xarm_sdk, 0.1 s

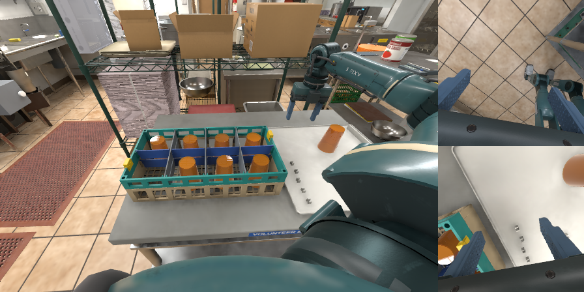R 384 -597 181, 1 0 -100, -63 -78 -1, 78. L 374 433 257, 0 0 -100, 0 -100 0, 110. Base. Head -33 42. Camera 99 -46 519, 62 -41 -67, -55 -84 0
right.set_servo_cartesian([384.0, -597.5, 181.4, -179.7, -0.1, -38.7])
right.set_gripper_position(602)
left.set_servo_cartesian([374.3, 432.9, 256.7, 179.9, 0.0, 0.1])
left.set_gripper_position(850)
base.move(0.0, 0.0, 0.0)
head.move(-33.1, 41.9)

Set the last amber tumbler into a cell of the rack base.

right.set_servo_cartesian([360.7, -644.3, 180.4, -179.8, -0.3, -38.8])
left.set_servo_cartesian([374.3, 433.0, 256.8, 179.9, 0.0, 0.1])
